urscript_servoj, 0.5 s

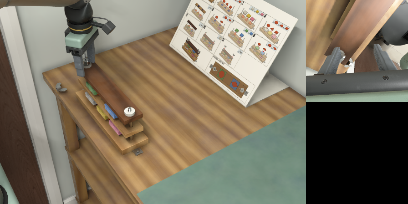R joints 3 9 26 106 -4 65 75, 449 153 978, 0 0 -100, -77 -63 0, 62. Torso joints 397. Camera 90 -766 1662, 41 64 -65, 84 -54 0
servoj([0.0512, 0.1603, 0.4524, 1.8577, -0.0728, 1.1365, 1.3106])
rq_move(111)
set_torso([0.397])

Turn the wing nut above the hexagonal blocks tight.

servoj([0.0285, 0.1203, 0.4549, 1.9023, -0.0597, 1.1337, 1.4262])
rq_move(112)
